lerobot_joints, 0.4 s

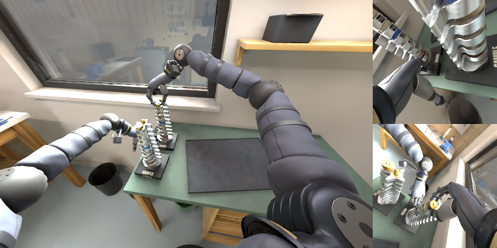R joints 99 42 -81 77 108 -69 -22, 621 -169 272, 2 4 -100, 54 84 4, 18, tips 12 31 124, 24 64 125, 6 65 125, -10 40 62, -21 39 56. L joints 82 3 -97 41 -54 60 112, 627 -61 34, 1 -2 -100, 6 100 -2, 96, tips 15 12 123, 21 -104 125, 4 -107 125, -12 -107 122, -28 -104 102. Torso joints 648. Base. Head -29 39. Camera 123 -40 551, 68 -37 -63, -48 -88 0
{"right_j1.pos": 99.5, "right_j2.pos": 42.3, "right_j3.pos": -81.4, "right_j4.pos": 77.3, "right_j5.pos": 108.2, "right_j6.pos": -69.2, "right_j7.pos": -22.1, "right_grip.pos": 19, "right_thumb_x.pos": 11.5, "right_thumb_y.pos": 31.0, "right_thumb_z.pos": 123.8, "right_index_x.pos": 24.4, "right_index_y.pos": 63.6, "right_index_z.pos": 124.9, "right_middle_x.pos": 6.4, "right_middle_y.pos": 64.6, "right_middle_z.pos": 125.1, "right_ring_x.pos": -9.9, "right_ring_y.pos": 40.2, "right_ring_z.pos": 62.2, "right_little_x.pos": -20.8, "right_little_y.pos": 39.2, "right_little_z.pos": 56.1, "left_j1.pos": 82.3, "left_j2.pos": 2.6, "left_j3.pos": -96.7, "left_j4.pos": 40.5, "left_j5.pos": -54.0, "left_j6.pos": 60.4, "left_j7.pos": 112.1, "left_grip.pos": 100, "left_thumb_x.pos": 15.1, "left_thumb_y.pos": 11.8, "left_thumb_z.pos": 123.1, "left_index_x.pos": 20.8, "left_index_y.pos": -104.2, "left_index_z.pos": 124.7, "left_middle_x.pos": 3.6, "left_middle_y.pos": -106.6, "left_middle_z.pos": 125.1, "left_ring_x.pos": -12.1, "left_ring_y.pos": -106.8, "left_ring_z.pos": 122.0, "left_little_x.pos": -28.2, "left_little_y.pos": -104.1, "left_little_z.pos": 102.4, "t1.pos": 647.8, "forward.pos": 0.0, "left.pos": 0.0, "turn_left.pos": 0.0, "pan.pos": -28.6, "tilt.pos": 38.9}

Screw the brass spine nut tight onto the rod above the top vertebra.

{"right_j1.pos": 102.4, "right_j2.pos": 44.0, "right_j3.pos": -85.5, "right_j4.pos": 82.1, "right_j5.pos": 102.7, "right_j6.pos": -64.7, "right_j7.pos": -8.3, "right_grip.pos": 2, "right_thumb_x.pos": 19.2, "right_thumb_y.pos": 48.0, "right_thumb_z.pos": 118.7, "right_index_x.pos": 22.5, "right_index_y.pos": 55.6, "right_index_z.pos": 122.4, "right_middle_x.pos": 5.8, "right_middle_y.pos": 55.8, "right_middle_z.pos": 122.2, "right_ring_x.pos": -9.9, "right_ring_y.pos": 40.2, "right_ring_z.pos": 58.7, "right_little_x.pos": -21.0, "right_little_y.pos": 40.2, "right_little_z.pos": 52.9, "left_j1.pos": 82.3, "left_j2.pos": 1.6, "left_j3.pos": -97.4, "left_j4.pos": 39.2, "left_j5.pos": -54.4, "left_j6.pos": 61.1, "left_j7.pos": 112.2, "left_grip.pos": 100, "left_thumb_x.pos": 14.8, "left_thumb_y.pos": 11.7, "left_thumb_z.pos": 123.7, "left_index_x.pos": 20.8, "left_index_y.pos": -106.1, "left_index_z.pos": 124.6, "left_middle_x.pos": 2.9, "left_middle_y.pos": -106.2, "left_middle_z.pos": 125.9, "left_ring_x.pos": -12.2, "left_ring_y.pos": -106.8, "left_ring_z.pos": 122.0, "left_little_x.pos": -28.3, "left_little_y.pos": -104.7, "left_little_z.pos": 102.0, "t1.pos": 646.7, "forward.pos": 0.0, "left.pos": 0.0, "turn_left.pos": 0.0, "pan.pos": -28.5, "tilt.pos": 38.9}
